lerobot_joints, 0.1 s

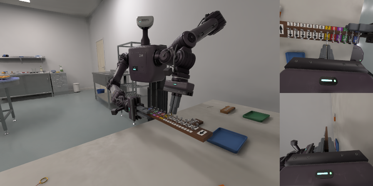R joints 43 -11 -71 60 -11 11 128, 467 382 83, 17 99 0, -5 1 -100, 12. L joints 11 123 -27 117 -46 19 -73, 406 470 103, 26 -4 -96, -16 -99 0, 2. Torso joints 680. Camera 849 722 295, -69 -69 -23, -70 71 -2
{"right_j1.pos": 43.2, "right_j2.pos": -11.3, "right_j3.pos": -70.5, "right_j4.pos": 60.4, "right_j5.pos": -11.4, "right_j6.pos": 11.4, "right_j7.pos": 127.9, "right_grip.pos": 10, "left_j1.pos": 10.6, "left_j2.pos": 123.4, "left_j3.pos": -27.3, "left_j4.pos": 116.6, "left_j5.pos": -46.2, "left_j6.pos": 18.7, "left_j7.pos": -72.7, "left_grip.pos": 2, "t1.pos": 680.1}

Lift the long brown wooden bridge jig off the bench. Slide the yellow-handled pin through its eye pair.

{"right_j1.pos": 43.1, "right_j2.pos": -11.4, "right_j3.pos": -70.5, "right_j4.pos": 60.3, "right_j5.pos": -11.2, "right_j6.pos": 11.7, "right_j7.pos": 127.9, "right_grip.pos": 0, "left_j1.pos": 9.9, "left_j2.pos": 123.1, "left_j3.pos": -26.4, "left_j4.pos": 116.1, "left_j5.pos": -46.3, "left_j6.pos": 18.6, "left_j7.pos": -72.7, "left_grip.pos": 4, "t1.pos": 680.1}
